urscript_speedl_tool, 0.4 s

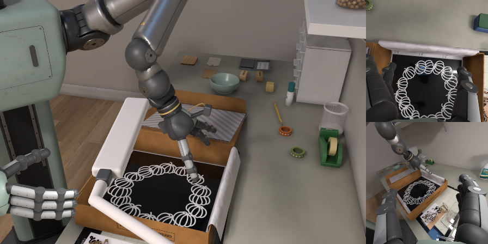R -239 476 545, 80 22 55, 54 10 -83, 126, tips 0 -75 145, 23 74 147, 0 74 147, -23 74 147. L 50 616 789, 50 86 -13, -26 0 -97, 126, tips 0 76 145, 23 -102 129, 0 -74 147, -23 -102 129. Camera 766, 0 54 84, 100 -1 0

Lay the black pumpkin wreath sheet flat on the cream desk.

speedl(in_tool([0.000, 0.000, 0.000, 0.00, 0.00, 0.00]), a=5) # right
rq_move(0) # right
set_thumb([0.000, 0.000, 0.000]) # right
set_index([0.000, 0.000, 0.000]) # right
set_middle([0.000, 0.000, 0.000]) # right
set_ring([0.000, 0.000, 0.000]) # right
speedl(in_tool([-0.027, 0.004, 0.097, 0.00, -0.46, 0.02]), a=5) # left
rq_move(0) # left
set_thumb([0.000, 0.000, 0.000]) # left
set_index([0.000, 0.000, 0.000]) # left
set_middle([0.000, 0.000, 0.000]) # left
set_ring([0.000, 0.000, 0.000]) # left
